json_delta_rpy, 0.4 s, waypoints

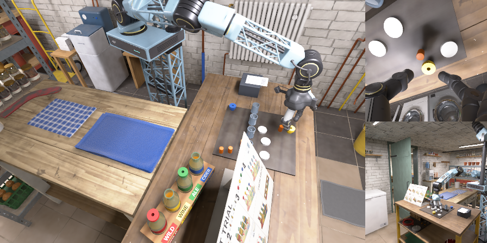R 9 953 80, 2 12 -99, -99 16 0, 50, tips 0 -38 176, 30 124 157, 0 36 178, -30 125 157. Base. Camera 742 1009 776, -47 -48 -74, -65 76 -8

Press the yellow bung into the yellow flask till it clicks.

{"arm": {"position": {"x": -4.3, "y": 9.3, "z": -8.8}, "rotation": {"roll": 0.8, "pitch": -0.2, "yaw": 1.5}, "thumb": {"thumb_x": 0.0, "thumb_y": -0.3, "thumb_z": 0.0}, "index": {"index_x": 0.0, "index_y": -0.4, "index_z": 0.5}, "middle": {"middle_x": 0.0, "middle_y": 0.2, "middle_z": 0.0}, "ring": {"ring_x": 0.0, "ring_y": -0.6, "ring_z": 0.8}}, "base": {"forward": 0.0, "left": -0.1, "turn_left": 0.0}}
